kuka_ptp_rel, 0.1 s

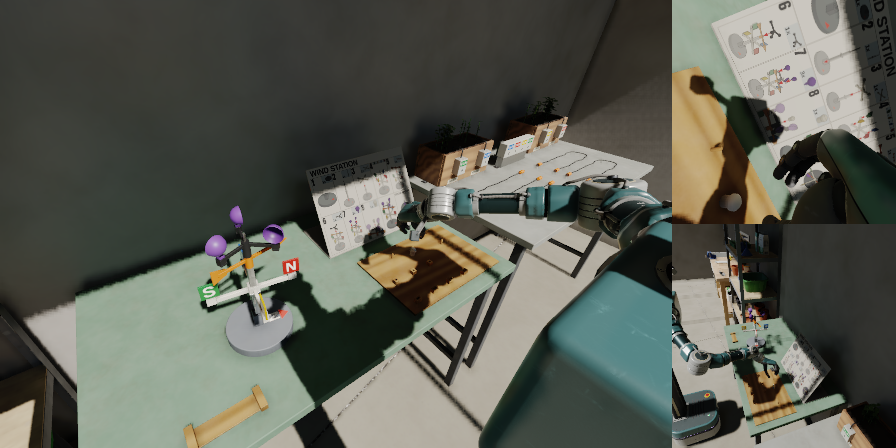R joints 57 64 -77 89 31 -49 30, 604 -407 107, 8 -46 -88, 99 17 0, 35, tips 15 22 124, 23 72 126, 6 72 125, -10 40 67, -22 39 60. Torso joints 732. Base. Camera 88 270 683, 67 -49 -56, -58 -81 2

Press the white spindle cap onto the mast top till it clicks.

PTP_REL {A1 -0.91, A2 -0.80, A3 0.03, A4 -1.44, A5 -1.34, A6 0.30, A7 1.29}
GRIP(35.0)
